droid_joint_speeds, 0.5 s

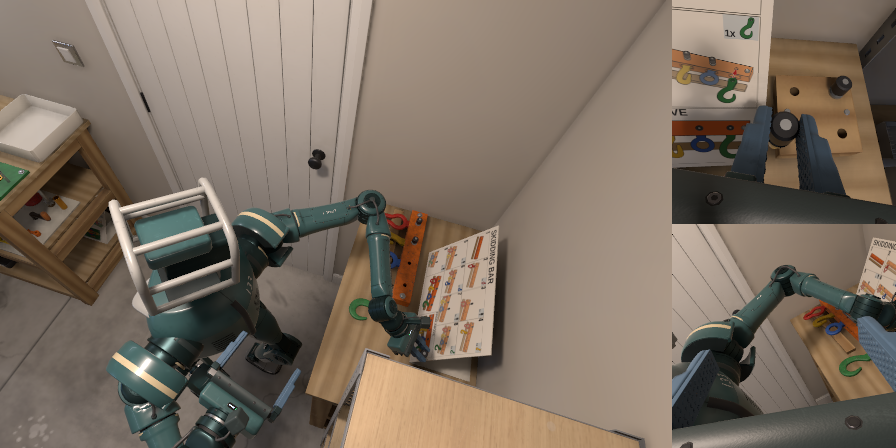R joints 74 30 -7 121 -64 81 18, 287 -81 1345, -1 98 -20, 98 -3 -18, 110. L joints 95 50 -102 110 -136 62 75, 584 208 993, 74 0 -67, 0 -100 0, 21. Torso joints 386. Base. Camera 440 -205 2063, -22 52 -83, 87 48 7

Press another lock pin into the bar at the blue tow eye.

[-0.01, 0.00, 0.01, 0.01, 0.00, 0.00, 0.00, 0.00, 0.02, 0.73, -0.09, 0.47, -0.15, 0.05, 0.05, 1.00, 0.002, 0.000, 0.000, 0.000]
